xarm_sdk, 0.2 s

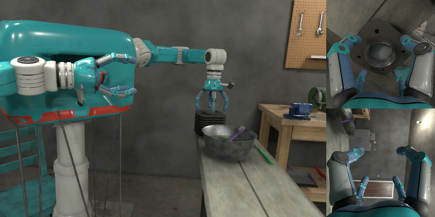R 366 25 277, 34 94 1, 63 -23 74, 84, tips 0 -49 123, 48 0 123, 0 48 123, -49 0 123. L 234 533 115, 1 -1 -100, 71 -71 1, 100, tips 0 57 123, 57 0 123, 0 -56 123, -56 0 123. Camera 888 -312 331, -74 64 -21, 65 76 4
right.set_servo_cartesian([365.9, 25.4, 277.4, 89.2, -42.2, 160.7])
right.set_gripper_position(565)
right.move_thumb(0.0, -49.0, 122.5)
right.move_index(48.4, 0.0, 122.8)
right.move_middle(0.0, 48.3, 122.9)
right.move_ring(-48.8, 0.0, 122.9)
left.set_servo_cartesian([234.2, 532.9, 114.7, 179.3, 0.1, 45.0])
left.set_gripper_position(671)
left.move_thumb(0.0, 56.9, 123.1)
left.move_index(56.8, 0.0, 123.0)
left.move_middle(0.0, -56.1, 123.1)
left.move_ring(-56.1, 0.0, 122.9)

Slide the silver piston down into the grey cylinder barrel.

right.set_gripper_position(566)
right.move_thumb(0.0, -48.7, 122.5)
right.move_index(48.7, 0.0, 122.8)
right.move_middle(0.0, 48.5, 122.8)
right.move_ring(-49.1, 0.0, 122.9)
left.set_servo_cartesian([234.5, 533.0, 134.3, 179.3, 0.1, 45.0])
left.set_gripper_position(673)
left.move_thumb(0.0, 56.0, 122.4)
left.move_index(56.3, 0.0, 122.7)
left.move_middle(0.0, -56.5, 123.0)
left.move_ring(-56.5, 0.0, 122.9)
